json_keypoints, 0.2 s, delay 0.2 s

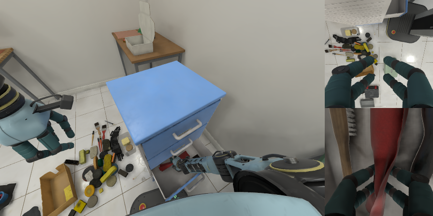R 340 -175 349, 39 12 -91, -87 -27 -41, 6, tips 19 -4 131, 19 18 130, -19 13 129, -19 -11 128. L 308 202 1019, 0 0 -100, -98 -18 0, 16, tips 19 16 131, 19 -16 131, -19 -16 131, -19 16 131. Base. Head -15 49. Camera 128 -20 1287, 64 -17 -75, -26 -97 0
{"right": {"points": [292.9, -189.1, 458.6, 351.2, -171.3, 354.4, 328.3, -178.5, 343.7], "thumb": [18.9, -4.5, 131.2], "index": [18.6, 18.0, 129.8], "middle": [-18.6, 13.1, 128.8], "ring": [-18.6, -11.3, 128.1]}, "left": {"points": [307.6, 202.2, 1139.4, 290.1, 198.4, 1019.4, 325.3, 204.9, 1019.4], "thumb": [18.6, 16.1, 131.1], "index": [18.6, -15.9, 131.3], "middle": [-18.6, -16.1, 130.9], "ring": [-18.6, 16.1, 131.0]}, "base": [0.0, 0.0, 0.000], "head": [-0.260, 0.850]}

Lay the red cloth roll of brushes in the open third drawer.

{"right": {"points": [293.0, -189.2, 458.7, 368.1, -166.0, 362.4, 311.4, -183.7, 335.8], "thumb": [18.7, -31.0, 130.8], "index": [18.6, 30.6, 130.7], "middle": [-18.6, 30.9, 130.8], "ring": [-18.6, -31.0, 131.2]}, "left": {"points": [307.7, 202.3, 1139.3, 290.1, 198.6, 1019.3, 325.4, 205.1, 1019.3], "thumb": [18.5, 15.9, 131.0], "index": [18.6, -15.7, 131.3], "middle": [-18.6, -16.4, 130.9], "ring": [-18.6, 16.2, 131.5]}, "base": [0.0, 0.2, 0.000]}
